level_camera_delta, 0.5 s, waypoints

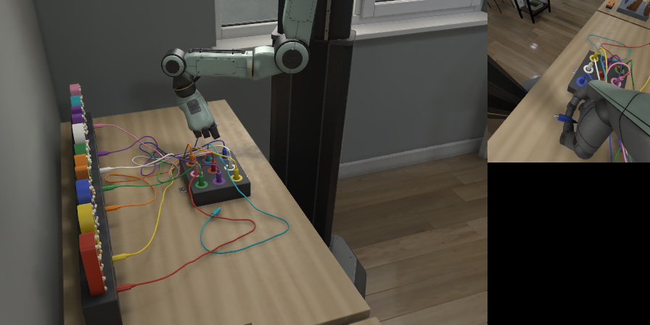R -117 758 1393, 12 84 54, 37 46 -80, 0, tips 22 41 128, 28 66 130, 8 54 76, -14 51 67. Base. Camera 840, 0 53 85, 100 1 0

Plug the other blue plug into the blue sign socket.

R457473493518537507501t502507496i497494497m500501500r500501500 B500500500
